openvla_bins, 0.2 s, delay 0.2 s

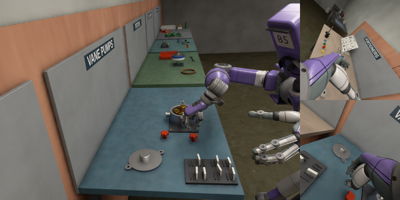R 202 130 1063, 6 90 43, -100 3 6, 14, tips 15 33 124, 24 61 126, 6 61 125, -10 40 66. L 245 74 522, -91 12 40, 23 -66 71, 96, tips 15 12 123, 21 -106 124, 4 -106 125, -13 -107 122. Base. Camera 698, -6 -91 -42

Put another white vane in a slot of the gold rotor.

131 154 108 126 125 126 36 128 128 128 128 128 128 128 128 128 128 128 128 128 128 128 128 128 128 255 128 128 128 128 128 128 128 128 128 128 128 128 128 128 128
